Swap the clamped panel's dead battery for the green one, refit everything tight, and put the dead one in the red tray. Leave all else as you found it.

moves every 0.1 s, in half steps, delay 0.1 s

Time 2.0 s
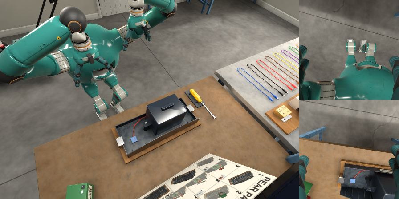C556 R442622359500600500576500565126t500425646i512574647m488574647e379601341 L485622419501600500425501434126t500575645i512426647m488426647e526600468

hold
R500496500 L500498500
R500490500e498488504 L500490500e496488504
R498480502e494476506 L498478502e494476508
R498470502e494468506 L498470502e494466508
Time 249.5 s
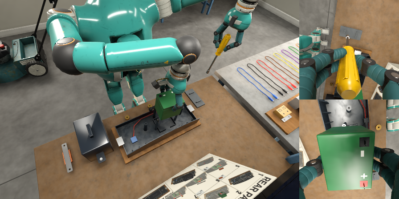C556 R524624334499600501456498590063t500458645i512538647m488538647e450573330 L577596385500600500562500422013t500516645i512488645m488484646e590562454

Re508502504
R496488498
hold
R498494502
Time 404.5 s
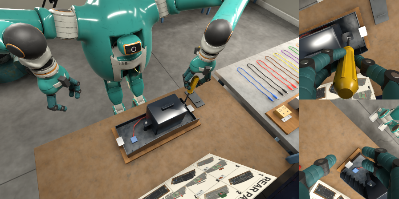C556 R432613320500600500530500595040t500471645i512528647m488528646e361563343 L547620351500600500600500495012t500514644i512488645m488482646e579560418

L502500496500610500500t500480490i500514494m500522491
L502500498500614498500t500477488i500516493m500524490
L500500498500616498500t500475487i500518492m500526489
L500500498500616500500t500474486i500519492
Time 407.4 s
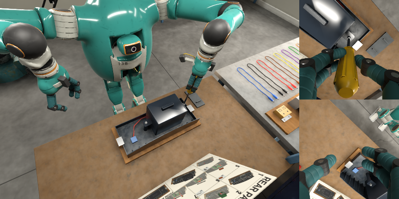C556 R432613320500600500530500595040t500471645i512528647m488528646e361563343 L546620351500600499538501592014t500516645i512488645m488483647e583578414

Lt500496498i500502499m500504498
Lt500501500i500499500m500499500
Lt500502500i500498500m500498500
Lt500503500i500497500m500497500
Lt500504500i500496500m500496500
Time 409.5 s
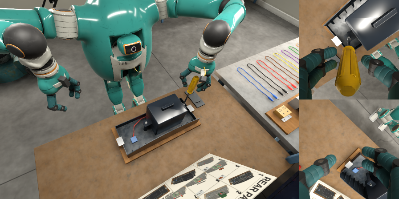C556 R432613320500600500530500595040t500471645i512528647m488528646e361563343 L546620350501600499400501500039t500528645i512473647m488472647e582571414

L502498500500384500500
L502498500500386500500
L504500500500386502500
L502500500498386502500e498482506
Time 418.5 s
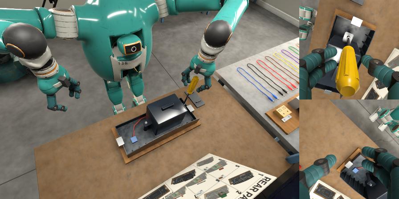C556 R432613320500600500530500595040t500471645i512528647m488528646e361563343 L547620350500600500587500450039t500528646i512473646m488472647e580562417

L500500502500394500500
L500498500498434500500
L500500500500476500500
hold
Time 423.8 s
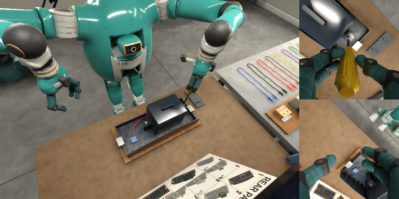C556 R432613320500600500530500595040t500471645i512528647m488528646e361563343 L547620351499600499540501592021t500520645i512484646m488480647e584578414

Lt500508500i500490501m500493500
Lt500506500i500492500
Li500495500
L500500500500492500500
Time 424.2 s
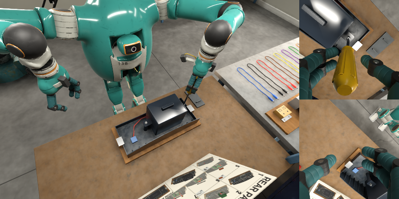C556 R432613320500600500530500595040t500471645i512528647m488528646e361563343 L547620351499600499540501592037t500528645i512475646m488473647e584578414

L498500498500452500500
L498500498500408500500
L498500498500388500500
L500500496500384500500e498484504
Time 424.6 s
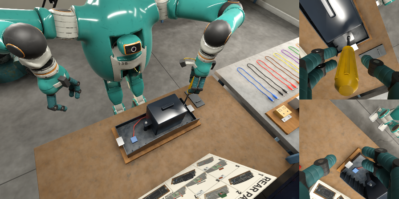C556 R432613320500600500530500595040t500471645i512528647m488528646e361563343 L547621351499600499484501599038t500528645i512473646m488473647e583577414

L500500496500384502500
L500500498500382502500
L500500498500384500500
L502498498500384500500
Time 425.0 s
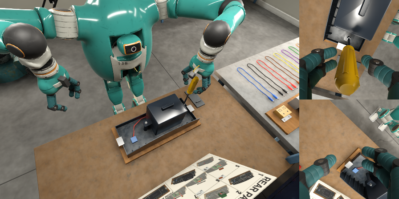C556 R432613320500600500530500595040t500471645i512528647m488528646e361563343 L547621350500600498413501550038t500528645i512473646m488473647e583574414

L502500498500384502500e496482502
L502500498500382502500
L502498498500384500500
L502500500500384500500
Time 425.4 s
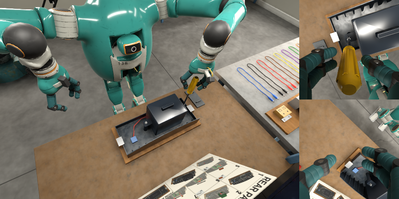C556 R432613320500600500530500595040t500471645i512528647m488528646e361563343 L547620350501600499406500466038t500528645i512473646m488473647e582571415

L502500500500382502500
L502500500500384502500
L502500502500384502500e496482504
L500500502500384500500
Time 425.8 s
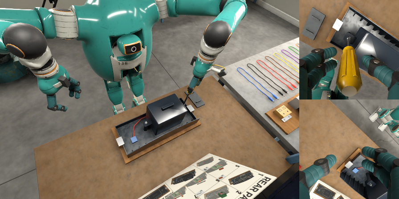C556 R432613320500600500530500595040t500471645i512528647m488528646e361563343 L547621350501600499467500406038t500528645i512473646m488473647e582569416

L500498502500384500500
L500500502500384502500
L502500502500384502500
L500502502500384502500e496480504
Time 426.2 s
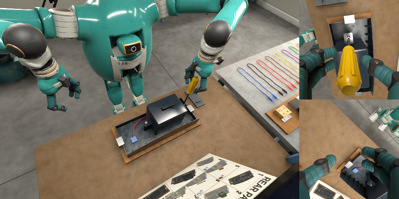C556 R432613320500600500530500595040t500471645i512528647m488528646e361563343 L547621350501600500551500414038t500528645i512473646m488473647e581566416

L498500502500382500500
L498498502500384500500
L498498502500384500500
L500500502500392500500
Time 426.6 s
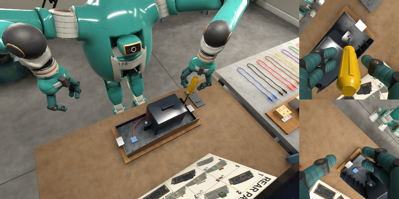C556 R432613320500600500530500595040t500471645i512528647m488528646e361563343 L547620351501600500599499485038t500528645i512473646m488473647e580562417

L498500500500432500500
hold
hold
hold
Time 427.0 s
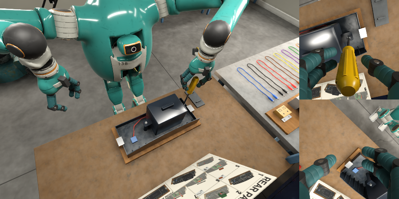C556 R432613320500600500530500595040t500471645i512528647m488528646e361563343 L547620351501600500599499515038t500528645i512473646m488473647e579561417

L502500502498502500500t500499500m500502499
Lt500491498i500506499m500508498
Lt500497500i500503500m500504499
Lt500490500i500510500m500511500
Lt500496500i500503500m500503500
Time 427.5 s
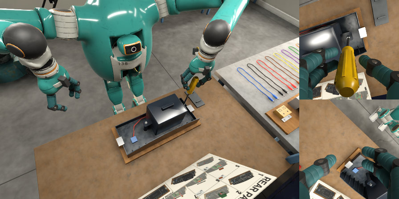C556 R432613320500600500530500595040t500471645i512528647m488528646e361563343 L547620351501600499599499514029t500523644i512476646m488478646e580561418

Lt500480492i500515495m500515495
Lt500496500i500504500m500504500
L500500500500508500500t500503501m500498501
L500500500500548500500t500497499i500500501m500504499
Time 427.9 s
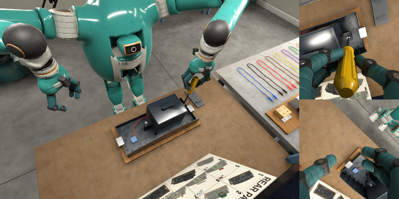C556 R432613320500600500530500595040t500471645i512528647m488528646e361563343 L547621351501600499599499514017t500517644i512485645m488481646e580561418

L502500498500592500500t500480491i500513495m500516494
L502502498500614500500t500466480i500524488m500527487e504512498
L500500498500618498500t500466478i500525487m500530485
L500500498500618498500t500467479i500524488m500532484
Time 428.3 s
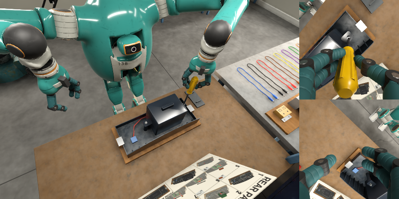C556 R432613320500600500530500595040t500471645i512528647m488528646e361563343 L547621351500600499585500448012t500514643i512487644m488482646e581564417

L500500498500618498500t500469481i500523489m500531485
L500500498500618498500t500470481i500522489
L498500498500618498500t500470482i500521490
L498500498498616498500t500471482m500530486e502510498
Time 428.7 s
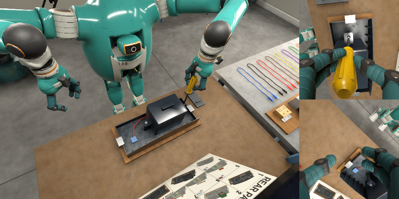C556 R432613320500600500530500595040t500471645i512528647m488528646e361563343 L547621350500600499524499403012t500513643i512488644m488482646e582567416

L498500498498616498500
L498500498500618498500t500471483i500520491
L498500498500618498500
L498500500500618500500
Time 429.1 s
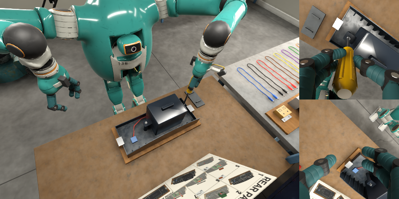C556 R432613320500600500530500595040t500471645i512528647m488528646e361563343 L547621350501600499432500427012t500513643i512488644m488482646e582571415

L498500500500616500500e502508500
L496500500498616500500
L496500502498618500500
L498500502500618498500t500472483i500519491m500529486
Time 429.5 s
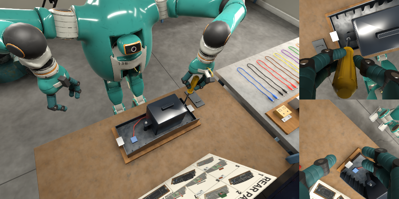C556 R432613320500600500530500595040t500471645i512528647m488528646e361563343 L546621350500600498400500506012t500513643i512488644m488482646e583573415

L500500502500616498500
L498500502500616500500
L498500502500610500500
L500500502500568500500
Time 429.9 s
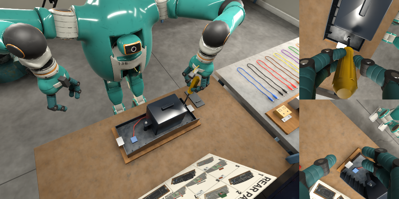C556 R432613320500600500530500595040t500471645i512528647m488528646e361563343 L546621350500600499441501581012t500513643i512488644m488482646e583577414

L500500502500524500500
Lt500474486i500517493m500528488
Lt500479489i500512495m500523490
L500500500502504500500t500481491i500511496m500522491e500492500
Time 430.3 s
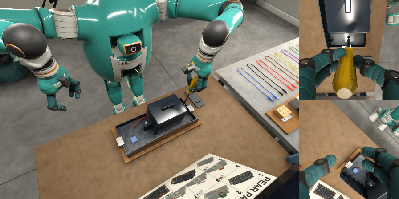C556 R432613320500600500530500595040t500471645i512528647m488528646e361563343 L546621350500600498459502591012t500514643i512487645m488482646e583577414

L500500500500530500500
L500500502500556500500
L502500504500566500500t500479489i500512495m500523490
L502500502500564500500t500481490i500511496m500521491
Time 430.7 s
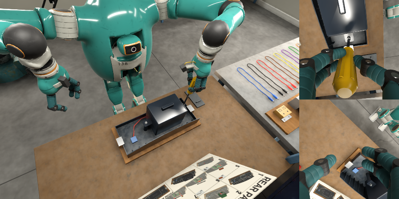C556 R432613320500600500530500595040t500471645i512528647m488528646e361563343 L546621351500600499485501599013t500514644i512487645m488482646e584577414

L500500502500540500500
L500500500500514500500t500478489i500513495m500523490
L500500500t500475487i500515494m500526489
Lt500473484i500518492m500528487
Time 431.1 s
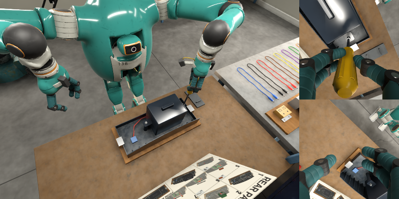C556 R432613320500600500530500595040t500471645i512528647m488528646e361563343 L546621351500600498510502600013t500514644i512487645m488482646e584578414

L500500500500506500500t500473485
L500500502500526500500t500474486i500517493m500527488
L500500502500544500500i500516493
L502500502500534500500
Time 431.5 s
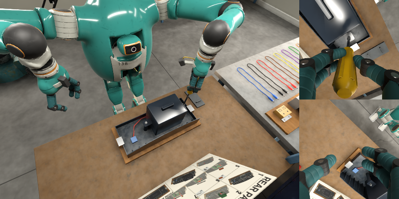C556 R432613320500600500530500595040t500471645i512528647m488528646e361563343 L546621351499600498522502598012t500514644i512487645m488482646e584578414

hold
Lt500475486i500515493m500526488
hold
hold
L500498500502492500500
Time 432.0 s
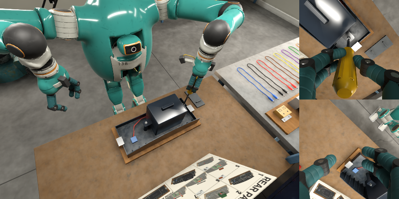C556 R432613320500600500530500595040t500471645i512528647m488528646e361563343 L546621351499600498531502595012t500514643i512487645m488482646e584579414

L498494500502482500500
L498482500500486500500
L500464502500488500500
L498442508500454500500
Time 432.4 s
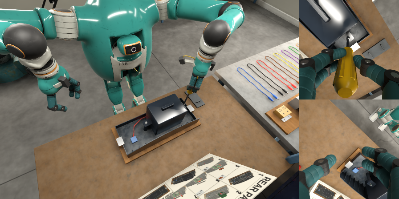C556 R432613320500600500530500595040t500471645i512528647m488528646e361563343 L546619351499600499521501598012t500514643i512488645m488482646e583577414

L492438516502412500500t500480490i500510497m500523490e492454510
L490436516502394500500e488436516
L484436512502390502500t500478488i500512496m500525489e482432516
L468448501502388502500t500475486i500514494m500527488e476446499
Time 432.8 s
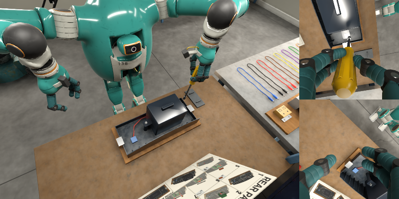C556 R432613320500600500530500595040t500471645i512528647m488528646e361563343 L545605354500600499458501591012t500514644i512488645m488482646e581564417

L454460485500388502500t500476487e468456481
L445482471502390502500m500526488e463468467
L443488465500390500500t500477487i500513495
L443498463500388500500
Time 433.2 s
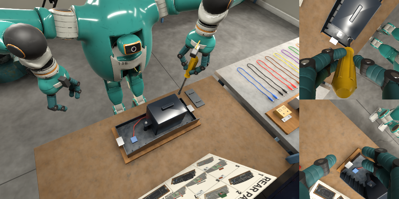C556 R432613320500600500530500595040t500471645i512528647m488528646e361563342 L534598350499600500405499530012t500514643i512488645m488482646e573556410

L443498465500388500500
L443498465500388502500
L441498465500388502500e445472469
L443500467500390500500e443470471
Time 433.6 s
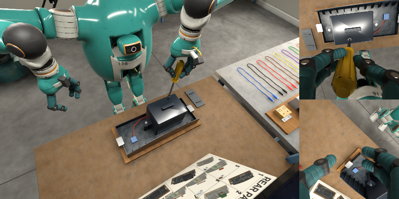C556 R432613320500600500530500595040t500471645i512528647m488528646e361563343 L522598343499600499414499448012t500513643i512488645m488481646e562551403

L443498467500390500500e441474473
L443502467500388502500e441480471
L441496467498388500500
L441506467500388500500
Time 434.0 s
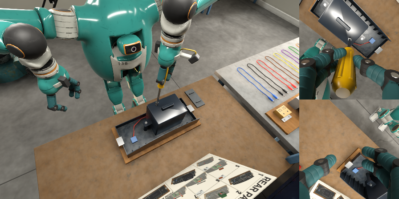C556 R432613320500600500530500595040t500471645i512528647m488528646e361563343 L509597335500600499481499402012t500513643i512488645m488481646e548546397

L443508467500390502500
L457520467500390502500
L475530471500388502500
L492538478500388502500
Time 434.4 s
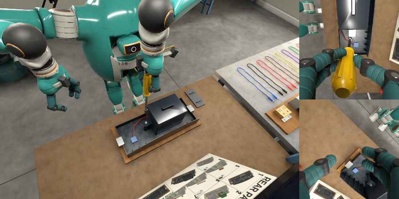C556 R432613320500600500530500595040t500471645i512528647m488528646e361563343 L498601328500600500561500420012t500513643i512488645m488481646e536546391

L504542482500390500500
L510542484500390500500
L510538486498396502500
L506524492498436502500t500478488i500512495
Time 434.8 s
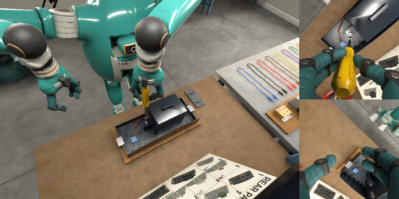C556 R432613320500600500530500595040t500471645i512528647m488528646e361563343 L499610324500600500600500492012t500513643i512488645m488481646e533547390

L502508498500478500500
hold
hold
L500508506500478502500
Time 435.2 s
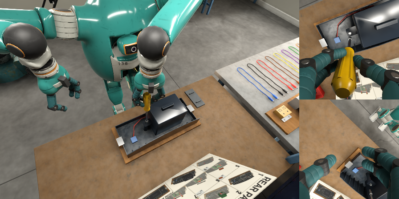C556 R432613320500600500530500595040t500471645i512528647m488528646e361563343 L499612323500600500599500510012t500513643i512488645m488481646e533547390

L502518514498456504500
L504520518498450506500
L504518516500454506500
L502514510500470504500
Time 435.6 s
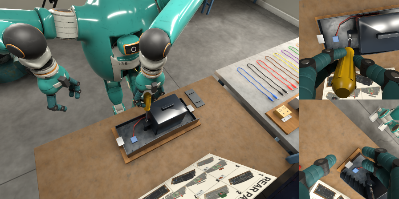C556 R432613320500600500530500595040t500471645i512528647m488528646e361563343 L500616326497600498592504539012t500513643i512488645m488481646e536544392

L500508502
L500504500
L500506500
L500506500500508500500
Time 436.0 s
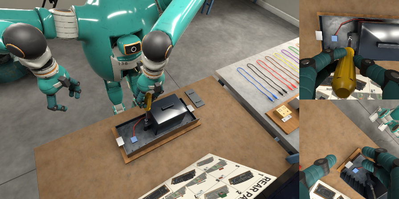C556 R432613320500600500530500595040t500471645i512528647m488528646e361563343 L500618327496600498588504547012t500513643i512488645m488481646e536544392

L500506500500516500500
L500506500500522500500
L502508500500524500500
L502506500500516500500
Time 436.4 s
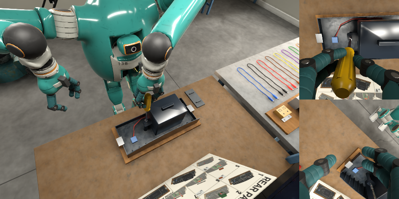C556 R432613320500600500530500595040t500471645i512528647m488528646e361563343 L500618327496600498592505538012t500513643i512488645m488481646e537545392

hold
Lt500477488m500527487
hold
L500500500502508500500
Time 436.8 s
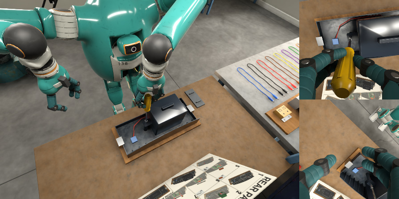C556 R432613320500600500530500595040t500471645i512528647m488528646e361563343 L500619327496600499595505532012t500513643i512488645m488481646e538546392

L502502498502546500500
L502502496500588500500
L504502498500606498500
L504502496500612498500
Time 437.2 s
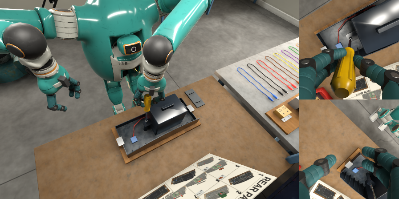C556 R432613320500600500530500595040t500471645i512528647m488528646e361563343 L501619326496600501597504477012t500513643i512488645m488481646e540551389

L502502496502612498500
L500502496502610498500t500478488i500511496
L498502496502610500500
L498502496500612500500
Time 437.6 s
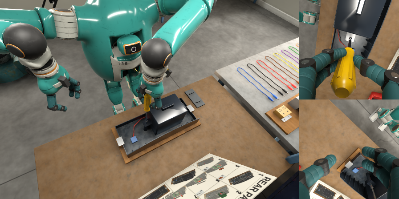C556 R432613320500600500530500595040t500471645i512528647m488528646e361563343 L501619326499600504557504418012t500513643i512488645m488481646e540555387

L498502496500612498500
L496502498500612498500
L494502498500612498500e496510494
L494502498500612498500
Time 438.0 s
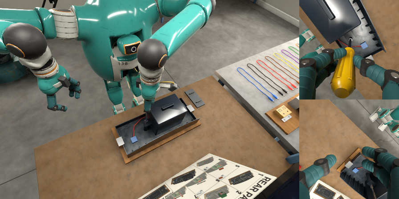C556 R432613320500600500530500595040t500471645i512528647m488528646e361563343 L501619325503600503466504406012t500513643i512488645m488481646e540560385

L494502498502610500500
L496502500502610500500
L496502500500612498500
L496502502500612498500
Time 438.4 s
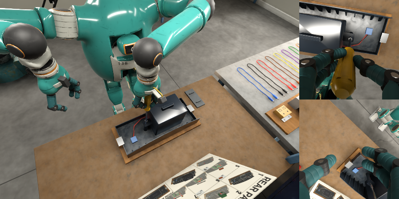C556 R432613320500600500530500595040t500471645i512528647m488528646e361563343 L500619324506600500408505462012t500513643i512488645m488481646e541563384

L496502504500610500500
L498502504500610500500
L498502504500612500500
L498502504500612500500e516508504
